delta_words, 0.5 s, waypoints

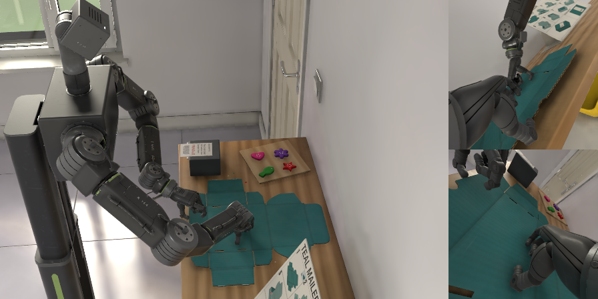R 19 1397 1385, 1 100 -1, 16 1 99, 27, tips 13 12 90, 13 66 90, 5 37 61, -8 34 54, -18 33 49. L -117 1370 1439, 38 91 -16, -84 41 35, 32, tips 14 -8 92, 13 -69 91, 5 -36 63, -9 -34 56, -18 -33 50. Base. Camera 1397, -1 60 80, 100 2 0

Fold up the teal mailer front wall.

R left 2 down 13 away 1 tipaway 1 open 2t500500500i499502501m500500500r500500499l500500500 L right 34 up 28 away 2 tipleft 2 close 4t498497498i500500500m500500500r500500500l500500500 B500500500
